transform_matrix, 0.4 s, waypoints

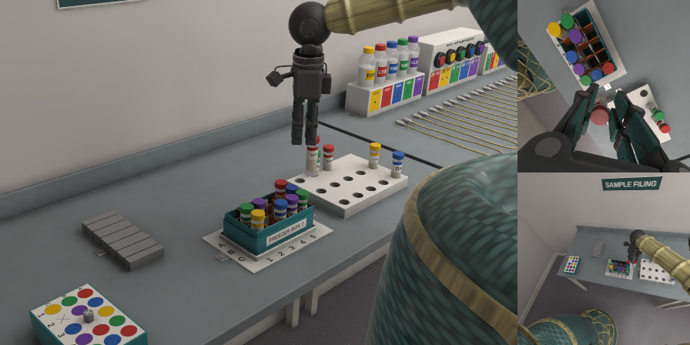R 697 -157 216, -1 0 -100, 85 -53 -1, 27. Base. Camera -213 491 669, 77 -46 -44, -50 -87 3
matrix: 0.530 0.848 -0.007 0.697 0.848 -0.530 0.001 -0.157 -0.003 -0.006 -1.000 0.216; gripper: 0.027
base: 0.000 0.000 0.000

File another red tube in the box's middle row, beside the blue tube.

matrix: 0.529 0.848 -0.005 0.690 0.848 -0.529 0.007 -0.077 0.003 -0.008 -1.000 0.205; gripper: 0.021
